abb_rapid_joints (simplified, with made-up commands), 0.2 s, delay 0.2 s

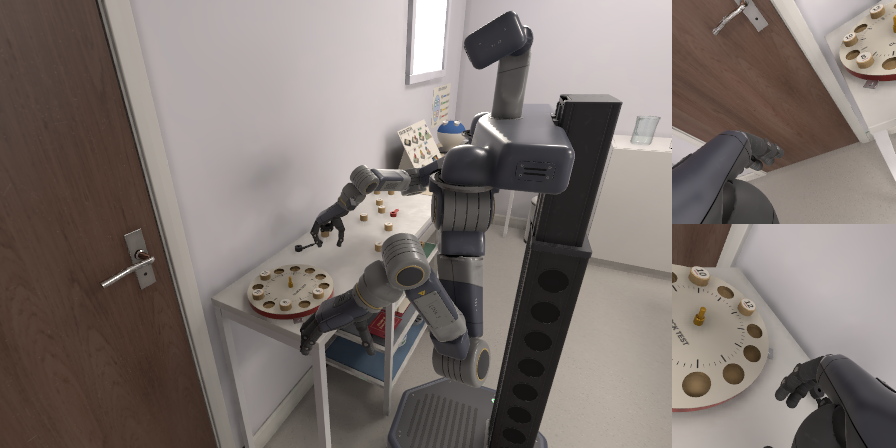R joints 24 62 -79 102 34 -83 53, 492 -13 889, 0 -1 -100, 96 27 -1, 46, tips 15 16 124, 23 77 125, 7 77 125, -10 40 66, -21 39 60. L joints 107 24 -35 131 51 -115 -22, 251 426 931, 0 0 -100, -98 -20 0, 96, tips 15 12 123, 21 -106 124, 4 -106 125, -13 -107 122, -28 -104 102. Torso joints 535. Base. Camera 15 900 1430, 40 -81 -42, -90 -43 -4
T_ROB_R: MoveAbsJ [24.3,62.0,-79.2,102.0,33.9,-83.3,53.3], v10, fine, tool0;
T_ROB_R: g_MoveTo 45.9;
T_ROB_R: Set_thumb [15.0,16.4,124.1];
T_ROB_R: Set_index [23.4,77.1,125.5];
T_ROB_R: Set_middle [6.6,77.4,124.9];
T_ROB_R: Set_ring [-9.7,40.1,66.0];
T_ROB_R: Set_little [-21.4,39.2,59.6];
T_ROB_L: MoveAbsJ [107.0,24.0,-35.3,130.6,51.5,-115.1,-22.3], v10, fine, tool0;
T_ROB_L: g_MoveTo 96.0;
T_ROB_L: Set_thumb [15.1,12.0,123.1];
T_ROB_L: Set_index [21.1,-105.7,124.2];
T_ROB_L: Set_middle [4.0,-106.2,125.3];
T_ROB_L: Set_ring [-12.5,-106.9,121.5];
T_ROB_L: Set_little [-28.1,-104.4,102.2];
Set_torso [534.7];
Set_base [0.0,0.0,0.0];

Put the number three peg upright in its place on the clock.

T_ROB_R: MoveAbsJ [42.3,59.9,-81.4,109.8,34.6,-84.2,50.7], v400, fine, tool0;
T_ROB_R: Set_thumb [14.9,16.7,124.1];
T_ROB_R: Set_index [23.4,77.0,125.5];
T_ROB_R: Set_middle [5.9,77.8,124.8];
T_ROB_R: Set_ring [-9.8,40.2,65.6];
T_ROB_R: Set_little [-21.2,39.2,59.0];
Set_base [0.0,-0.1,0.0];
